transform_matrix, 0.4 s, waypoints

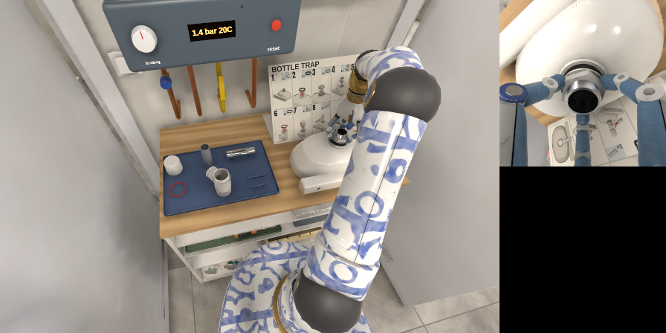R 541 -256 138, -2 -1 -100, 85 53 -2, 47, tips 0 -31 146, 27 16 146, -27 16 146. Base. Camera 14 140 714, 60 -9 -80, -14 -99 0
matrix: -0.528 0.849 -0.017 0.541 0.849 0.528 -0.008 -0.256 0.002 -0.019 -1.000 0.138; gripper: 0.047; thumb: 0.000 -0.031 0.146; index: 0.027 0.016 0.146; middle: -0.027 0.016 0.146
base: 0.000 0.000 0.000

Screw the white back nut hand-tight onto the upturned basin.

matrix: 0.287 0.958 -0.020 0.541 0.958 -0.287 -0.011 -0.255 -0.016 -0.016 -1.000 0.139; gripper: 0.032; thumb: 0.000 -0.009 0.137; index: 0.001 0.001 0.133; middle: -0.001 0.001 0.133
base: 0.000 0.000 0.001
